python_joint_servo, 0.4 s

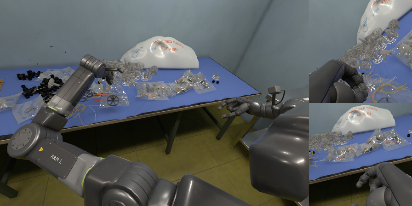R joints 97 32 -74 100 -90 50 -116, 516 58 233, -30 67 -68, 93 36 -6, 18, tips 14 25 125, 21 72 125, 6 45 63, -10 37 59, -22 41 51. L joints -18 80 52 98 60 -70 29, 462 629 208, 20 9 -97, -84 -49 -22, 0, tips 18 -45 122, 22 -55 121, 4 -58 125, -10 -37 59, -21 -38 54. Torso joints 174. Camera -17 167 633, 70 28 -65, 44 -89 9
right.servo_j([1.692, 0.566, -1.284, 1.741, -1.572, 0.881, -2.031])
right.gripper.move(0.018)
right.move_thumb(0.014, 0.025, 0.125)
right.move_index(0.021, 0.072, 0.125)
right.move_middle(0.006, 0.045, 0.063)
right.move_ring(-0.010, 0.037, 0.059)
right.move_little(-0.022, 0.041, 0.051)
left.servo_j([-0.308, 1.388, 0.915, 1.708, 1.055, -1.227, 0.507])
left.gripper.move(0.000)
left.move_thumb(0.018, -0.045, 0.122)
left.move_index(0.022, -0.055, 0.121)
left.move_middle(0.004, -0.058, 0.125)
left.move_ring(-0.010, -0.037, 0.059)
left.move_little(-0.021, -0.038, 0.054)
torso.move(0.174)

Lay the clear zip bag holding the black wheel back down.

left.servo_j([-0.314, 1.413, 0.894, 1.665, 1.009, -1.242, 0.557])
left.move_thumb(0.021, -0.054, 0.118)
left.move_index(0.021, -0.045, 0.116)
left.move_ring(-0.010, -0.038, 0.059)
left.move_little(-0.021, -0.037, 0.055)
